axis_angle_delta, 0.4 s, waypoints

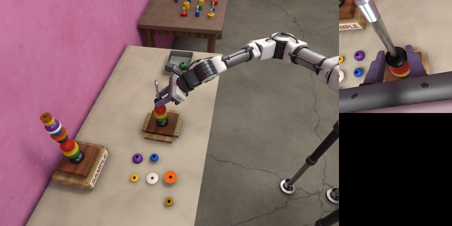R 879 -32 916, 76 12 -64, 15 -99 0, 36. Base. Camera 665 562 1612, 18 -60 -78, -98 -20 -7

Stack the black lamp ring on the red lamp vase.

position: 0.0 0.0 0.0; rotation: 0.78 0.62 0.00 0.5; gripper: 5.4
base: 0.0 0.0 0.0
